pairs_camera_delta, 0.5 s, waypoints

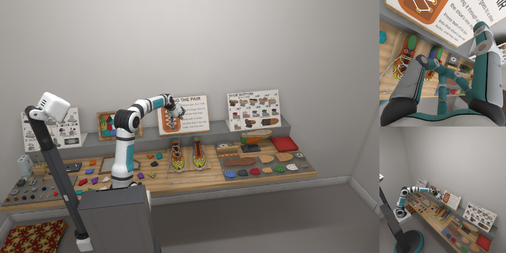R -69 -68 1719, 31 38 87, 92 9 -38, 0, tips 0 -7 133, 90 -29 145, 5 5 133, -6 7 134, -89 -29 145. Base. Camera 1203, -5 -85 -53

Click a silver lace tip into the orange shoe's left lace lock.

position x=+0 y=-5 z=-3 rotation rx=+0.4 ry=+0.3 rz=-0.5 thumb thumb_x=+0 thumb_y=+5 thumb_z=-4 index index_x=+1 index_y=-1 index_z=-1 middle middle_x=-1 middle_y=-1 middle_z=-1 ring ring_x=+3 ring_y=-6 ring_z=-5 little little_x=-1 little_y=+0 little_z=+0 | base forward=+0 left=+0 turn_left=+0.0
